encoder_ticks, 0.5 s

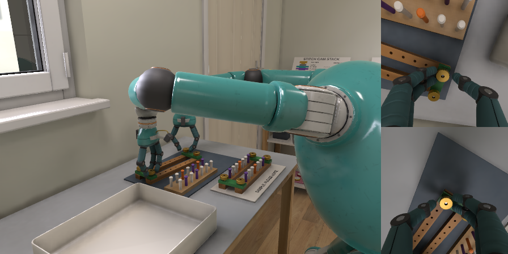R joints 116 33 -78 67 92 -88 -149, 595 -12 54, 0 -1 -100, -88 -47 0, 30, tips 0 -24 145, 12 23 147, -12 23 147. L joints 119 67 -94 91 -79 76 148, 569 226 53, 0 1 -100, -17 99 1, 29, tips 0 24 145, 12 -22 146, -12 -23 147. Torso joints 358. Base. Camera -55 900 445, 54 -80 -27, -83 -56 -2
3371,2428,1161,2813,3092,1051,353,30,0,-24,145,12,23,147,-12,23,147,3406,2813,977,3087,1146,2915,3727,29,0,24,145,12,-22,146,-12,-23,147,358,0,0,2048

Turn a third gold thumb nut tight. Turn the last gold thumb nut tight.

3366,2426,1169,2814,3084,1048,126,30,0,-24,145,12,22,147,-12,22,147,3421,2811,950,3086,1159,2900,3950,29,0,23,145,12,-22,146,-12,-23,147,359,0,0,2048
